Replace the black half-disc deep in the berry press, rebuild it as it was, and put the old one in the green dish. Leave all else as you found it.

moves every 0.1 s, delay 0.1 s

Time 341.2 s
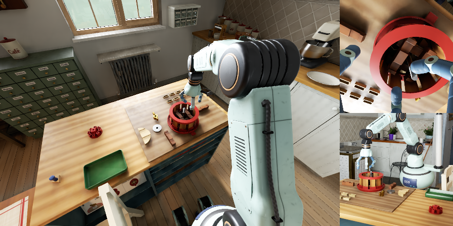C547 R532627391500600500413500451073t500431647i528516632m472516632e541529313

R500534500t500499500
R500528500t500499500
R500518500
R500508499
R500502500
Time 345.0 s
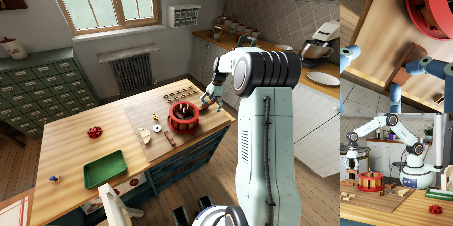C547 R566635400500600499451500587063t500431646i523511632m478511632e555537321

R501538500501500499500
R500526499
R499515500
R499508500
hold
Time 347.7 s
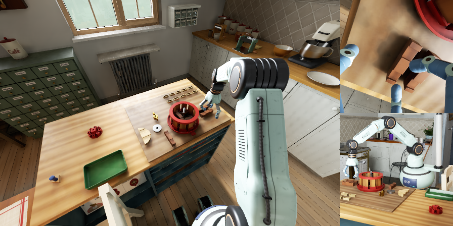C547 R567646400500600500452500588073t500428647i526515636m473515637e555541324

Ri501500501m499501501
Ri501500501m499501501
R500498500t500514500i501500495m500500495
R499488499t500522500m500500495
R495476498500501501500t500521500i500501496
R483467494500507501500t500515500
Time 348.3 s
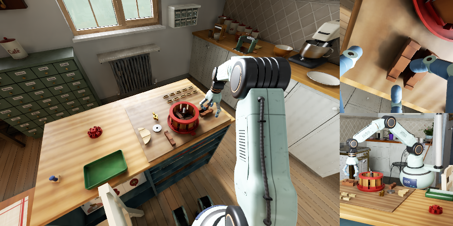C547 R567641400500600500452500588064t500443647i527515633m473515634e555538322

R470464489500516500500t500512498
R459473484499528500500t500512494
R454485482499539500500t500511492
R455493483499544500500t500509490
R458495484499545500500t500507492
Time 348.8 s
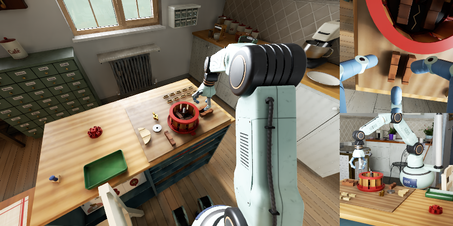C547 R550628394500600500491500600052t500461642i527516633m473516633e548529314

R458495484500546501500t500505496i498499499m502499499
R457495484500546501500t500505499i492495496m508496496
R457495484500543500500t500500499i501500500m499500500
R457495484499539500500t500499498m498501501
R465495487499528501500
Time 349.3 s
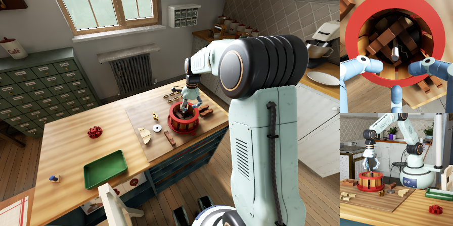C547 R523625384501600500574499567042t500469634i524514631m476514631e537524306

R477497491500516501500
R489499496500507500500
hold
hold
R500500500500500501500
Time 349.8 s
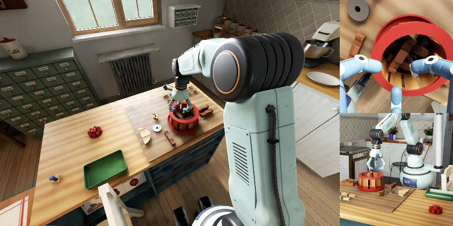C547 R515624381500600500587500550048t500468633i528516633m473516633e535524305

hold
hold
Rt500489506
Rt500478509
Rt500478508
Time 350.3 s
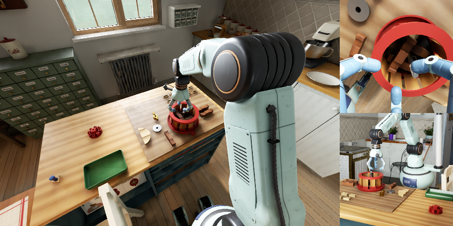C547 R515624381500600500587500550051t500463636i528516633m473516633e535523305

Rt500482505
Rt500490503
Rt500494503
Rt500495502
Rt500493502
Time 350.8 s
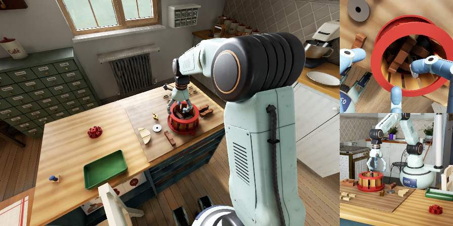C547 R515624381500600500587500550067t500440644i528516633m473516633e535523305

Rt500492502
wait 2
R500512500
R500525500
R499533500
R499533500t500499500
R500526499
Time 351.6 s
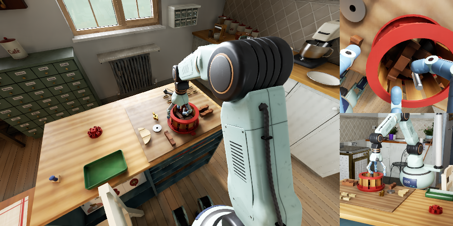C547 R514633381500600500587501550073t500431647i528516633m473516633e534526308

R501517499t500498500
R500509500t500499500
hold
R500500500
hold
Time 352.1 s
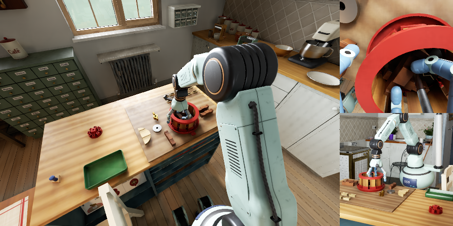C547 R514641381500600500587501550074t500429647i528516633m473516633e534529311

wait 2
Ri497498502m504498502
hold
Ri493496497m507496497
Ri493496496m507496496
Ri493496496m507496496
Ri493496496m507497496
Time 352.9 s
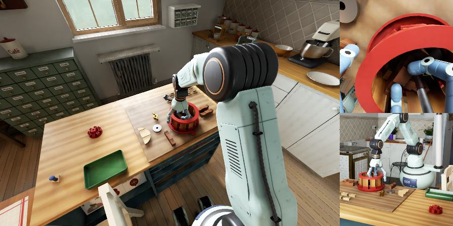C547 R514641381500600500587501550066t500429647i523513632m478512632e534529311

Ri493497496
Ri493498496
Rt500502500
hold
hold
R500492500
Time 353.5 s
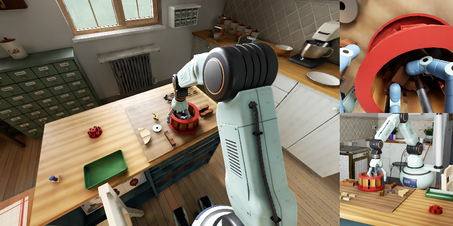C547 R514641381500600500587501550064t500430647i523511631m478510632e534529311

R500483500i496500498m504500498
R500471500
R500459500
R501448501
R506446501500498500500
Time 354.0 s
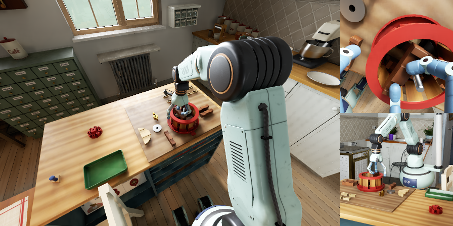C547 R514629381499600500587500550063t500431647i523511631m478510631e535525306

R524464504500488500500
R544486508500476499500
R552505510499465499500
R550514509499458500500
R547517508500456500500
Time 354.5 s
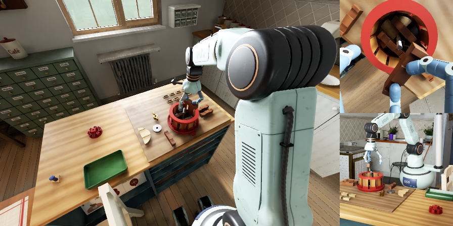C547 R530614384500600500566500576063t500431647i523511631m478510631e541521303

R546516508501455500500
R545516508501455499500
R547517508501455499500
R550521509500458499500
R549526509500463499500
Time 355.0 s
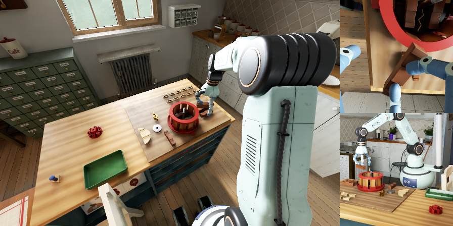C547 R559625389499600500479500598063t500431647i523511631m478510631e552526311

R535539506500477500500
R518550503500491500500
R506548501
R501539500
R499526500
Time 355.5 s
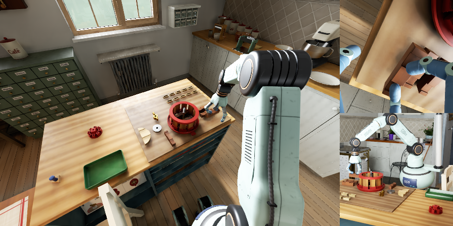C547 R573646391499600499452501588063t500431647i523511631m478510631e558535319

R499516500
R500508499
hold
R500500500
hold
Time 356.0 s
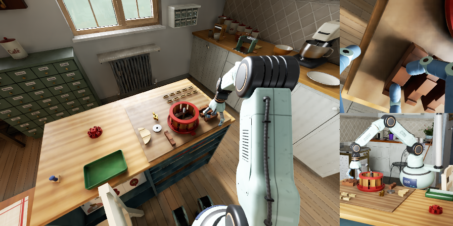C547 R573654391500600499452500588063t500431647i523511631m478510631e558539323

Ri502501499m498501499
hold
Ri503504502m497504502
Ri503504502m497504502
Ri501503502m497504502
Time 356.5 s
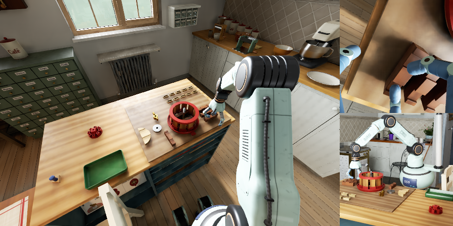C547 R572654391500600499452500588066t500431647i525512631m476512631e558539323

Ri499500501m499501501
Ri498499501m501500501
Ri498499501m502499501
Ri499499501
Rt500499500m501500501
Rt500498500i500500501m500500501
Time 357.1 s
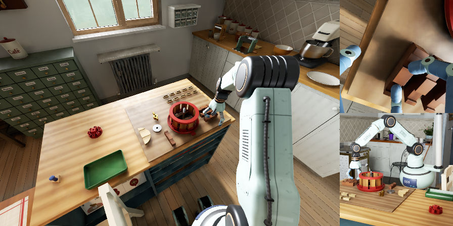C547 R572654391500600499452500588068t500430647i524514634m476514634e558539323

Ri500500501m500500501
Rm499500501
R500499500i500500501m499500501
R500495500i501501501m499500501
R500491500i501501501m499501501
R500487500i501501501m499501501
R500485500t500499500i501501501m499501501
R500486500i501500501m499500501
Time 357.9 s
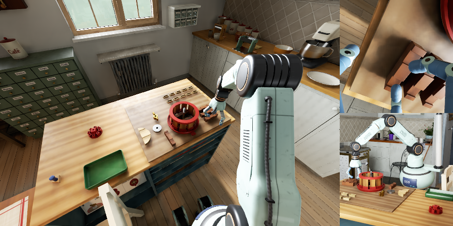C547 R572649391500600500452500588071t500429647i525515636m474515636e558536320

R500488500i501500501m499500501
R500492500t500499500i501500501m499500501
Ri501501501m499501501
Ri501501501m499501501
Ri501501501m499501501
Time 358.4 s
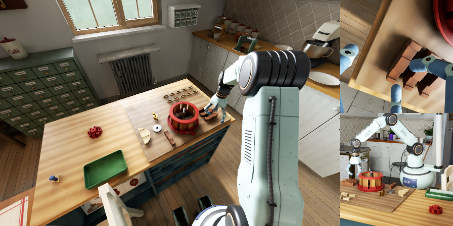C547 R572645391500600499452500588074t500427647i527516637m473516638e557535319

R500499500t500514500i501501495m499500495
R500489500t500522500m500500495
R499475501t500521500
R495461501t500515500i501500499
R490453501500502500500t500511498
R480461501500513500500t500512494
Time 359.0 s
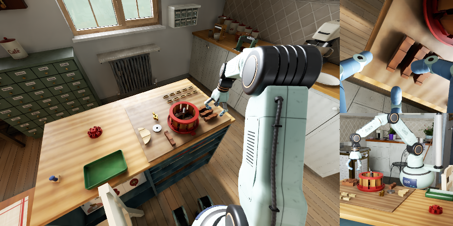C547 R570630391500600500453500588058t500453647i528516633m473516633e556529314

R472472502500526500500t500511491
R470485502500536500500t500509490
R473494502500542500500t500506492
R476499502499544500500t500505496i497499499m502499499
R477501502500544501500t500506499i491495496m509495496
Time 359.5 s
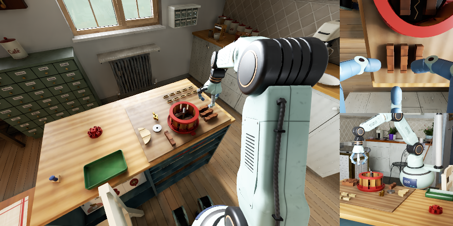C547 R557621392500600500510500599049t500466635i528516633m473516633e551526311

R478502502500544501500t500501500i500501500m500501500
R479501502500544500500t500500498i502501501
R480501502500545500500t500498498m495503502
R480502501500545500500
R480502501500544500500
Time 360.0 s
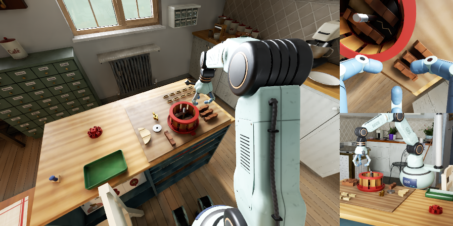C547 R545622393500600500582500558047t500468633i527516633m473516632e546527312

R480501502500544500500
R480501502500544501500
R480501501500545500500
R478501501500545500500
R477502502500545500500
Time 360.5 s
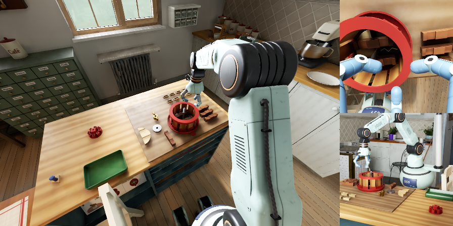C547 R532623394500600500595500469047t500468633i527516633m473516633e541529313

R475502502500544500500
R474502502500542500500
R475501502500535500500
R478501502500527500500
R488501501500515500500
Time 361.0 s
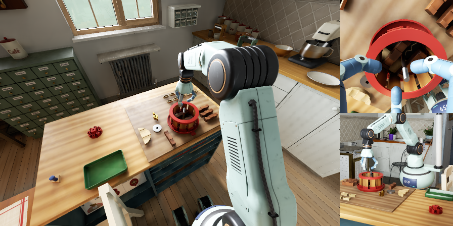C547 R519624395500600499552499415047t500468633i527516633m473516633e536532315

R496501500
hold
hold
Rt500489506
Rt500477509
Rt500477508
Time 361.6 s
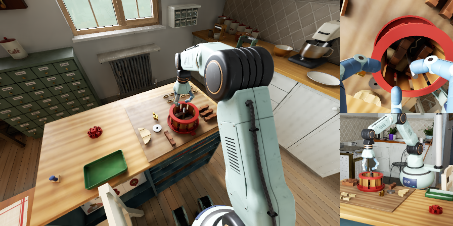C547 R518624395500600500549499413051t500463636i527516633m473516633e535532315

Rt500482505
Rt500490503
Rt500494503
Rt500495502
Rt500494502
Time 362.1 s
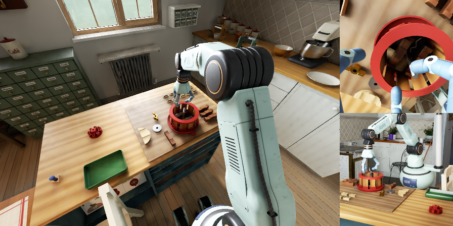C547 R518624395500600500549499413071t500433646i527516633m473516633e535532315

Rt500492502
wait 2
R500510500
R500521501
R500531501
R500537500t500499500
R500536500
